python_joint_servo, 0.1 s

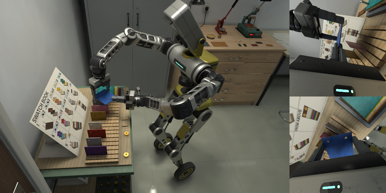R joints 113 10 -123 56 -55 81 -76, 569 -105 160, 0 0 -100, -93 -37 0, 89. L joints 95 22 -125 112 -27 -64 37, 519 -39 152, 84 -55 0, 0 0 -100, 2. Torso joints 395. Base. Camera 801 786 915, -39 -65 -65, -88 47 5
right.servo_j([1.965, 0.179, -2.148, 0.972, -0.968, 1.416, -1.325])
right.gripper.move(0.089)
left.servo_j([1.651, 0.375, -2.183, 1.954, -0.475, -1.116, 0.644])
left.gripper.move(0.002)
torso.move(0.395)
base.move(0.000, 0.000, 0.000)

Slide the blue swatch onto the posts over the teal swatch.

right.servo_j([1.965, 0.180, -2.148, 0.973, -0.968, 1.416, -1.325])
right.gripper.move(0.074)
left.gripper.move(0.000)
